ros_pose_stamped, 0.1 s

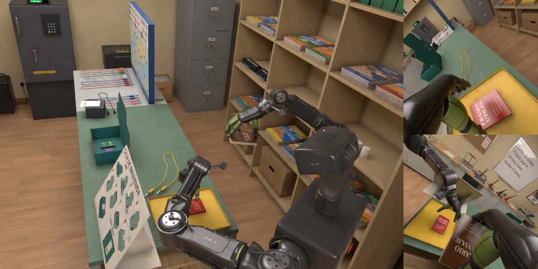R 461 -284 1183, 11 13 -98, 64 75 18, 96, tips 16 -17 121, 21 109 123, 4 108 124, -13 108 121, -28 102 104. L 548 -90 969, -2 0 -100, -84 55 2, 96, tips 15 10 124, 21 -103 125, 4 -104 125, -13 -104 122, -27 -99 105. Base. Camera -92 778 1899, 50 -69 -52, -78 -62 7
right_pose: {position: {x: 0.4615, y: -0.2843, z: 1.1830}, orientation: {x: 0.343, y: 0.935, z: 0.083, w: 0.031}}
right_gripper: {position: 0.0960}
right_thumb: {thumb_x: 0.0157, thumb_y: -0.0168, thumb_z: 0.1205}
right_index: {index_x: 0.0212, index_y: 0.1091, index_z: 0.1228}
right_middle: {middle_x: 0.0041, middle_y: 0.1084, middle_z: 0.1242}
right_ring: {ring_x: -0.0126, ring_y: 0.1083, ring_z: 0.1205}
right_little: {little_x: -0.0280, little_y: 0.1016, little_z: 0.1038}
left_pose: {position: {x: 0.5483, y: -0.0895, z: 0.9690}, orientation: {x: 0.476, y: -0.879, z: -0.005, w: 0.007}}
left_gripper: {position: 0.0960}
left_thumb: {thumb_x: 0.0148, thumb_y: 0.0103, thumb_z: 0.1235}
left_index: {index_x: 0.0207, index_y: -0.1026, index_z: 0.1253}
left_middle: {middle_x: 0.0039, middle_y: -0.1035, middle_z: 0.1251}
left_ring: {ring_x: -0.0126, ring_y: -0.1038, ring_z: 0.1221}
left_little: {little_x: -0.0269, little_y: -0.0992, little_z: 0.1049}
base: {forward: 0.0000, left: 0.0000, turn_left: 0.000}

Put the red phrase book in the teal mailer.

right_pose: {position: {x: 0.4608, y: -0.2841, z: 1.1836}, orientation: {x: 0.344, y: 0.935, z: 0.083, w: 0.031}}
right_thumb: {thumb_x: 0.0137, thumb_y: -0.0045, thumb_z: 0.1225}
right_index: {index_x: 0.0210, index_y: 0.0951, index_z: 0.1275}
right_middle: {middle_x: 0.0038, middle_y: 0.1026, middle_z: 0.1249}
right_ring: {ring_x: -0.0126, ring_y: 0.1033, ring_z: 0.1217}
right_little: {little_x: -0.0280, little_y: 0.1026, little_z: 0.1033}
left_pose: {position: {x: 0.5530, y: -0.0922, z: 0.9395}, orientation: {x: 0.476, y: -0.879, z: -0.002, w: 0.005}}
left_thumb: {thumb_x: 0.0150, thumb_y: 0.0104, thumb_z: 0.1232}
left_index: {index_x: 0.0207, index_y: -0.1038, index_z: 0.1248}
left_middle: {middle_x: 0.0039, middle_y: -0.1037, middle_z: 0.1251}
left_ring: {ring_x: -0.0126, ring_y: -0.1040, ring_z: 0.1220}
left_little: {little_x: -0.0277, little_y: -0.1025, little_z: 0.1029}
base: {forward: 0.0000, left: -0.0003, turn_left: 0.000}
